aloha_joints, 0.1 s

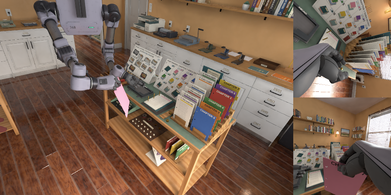R joints 48 -17 51 65 -88 -45, 565 136 355, -41 63 -66, 36 78 52, 0, tips 15 41 123, 21 52 125, 5 50 125, -12 43 56, -28 41 50. L joints -25 -5 100 -77 -50 -151, 374 369 219, 93 36 -4, 31 -74 60, 21, tips 15 -29 125, 22 -65 125, 5 -65 125, -11 -40 66, -27 -37 59. Torso joints 628. Base. Camera 1421 -39 867, -76 33 -56, 34 94 8
[-0.438, -0.095, 1.753, -1.348, -0.866, -2.629, 0.22, 0.015, -0.029, 0.125, 0.022, -0.065, 0.125, 0.005, -0.065, 0.125, -0.011, -0.040, 0.066, -0.027, -0.037, 0.059, 0.838, -0.302, 0.899, 1.142, -1.539, -0.777, 0.00, 0.015, 0.041, 0.123, 0.021, 0.052, 0.125, 0.005, 0.050, 0.125, -0.012, 0.043, 0.056, -0.028, 0.041, 0.050, 0.628, 0.000, 0.000, 0.000]

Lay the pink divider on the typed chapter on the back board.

[-0.437, -0.089, 1.740, -1.560, -0.781, -2.607, 0.21, 0.015, -0.029, 0.124, 0.022, -0.065, 0.125, 0.005, -0.065, 0.125, -0.011, -0.040, 0.066, -0.027, -0.038, 0.059, 0.839, -0.302, 0.898, 1.142, -1.539, -0.778, 0.00, 0.019, 0.072, 0.107, 0.019, 0.032, 0.114, 0.005, 0.032, 0.114, -0.012, 0.043, 0.056, -0.028, 0.041, 0.050, 0.628, 0.000, 0.000, 0.000]
